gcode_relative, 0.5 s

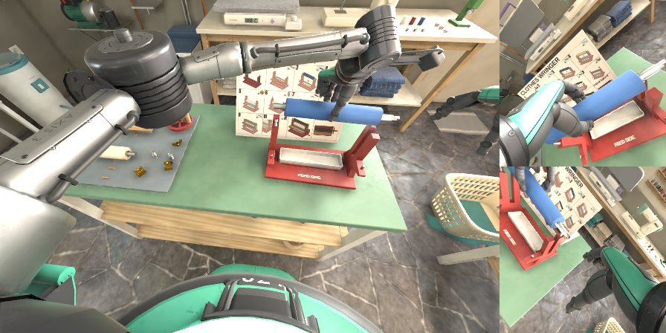R 465 -438 252, 0 1 -100, 93 36 0, 96, tips 15 -12 123, 21 106 124, 4 106 125, -13 107 122, -28 104 102. L 535 -165 242, -1 0 -100, -100 5 1, 42, tips 15 -19 125, 23 -75 126, 6 -75 125, -10 -43 56, -22 -42 51. Base. Head 6 50. Camera 113 7 547, 57 7 -82, 11 -99 -1

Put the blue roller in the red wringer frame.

T2 G91 G1 X0.0 Y-0.3 Z-19.7 A0.0 B0.0 C0.0 S26.8
